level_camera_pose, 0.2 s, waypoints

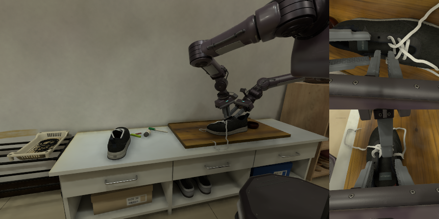R 446 278 962, -72 64 -27, -35 0 94, 41. L 403 279 955, 32 94 12, -88 34 -32, 13. Base. Camera 808, 1 25 97, 100 -2 0
R612570491428564473465500594041 L601570489532594512412534468013 B500500500

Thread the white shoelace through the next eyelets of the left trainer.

R612570491428564474465500594040
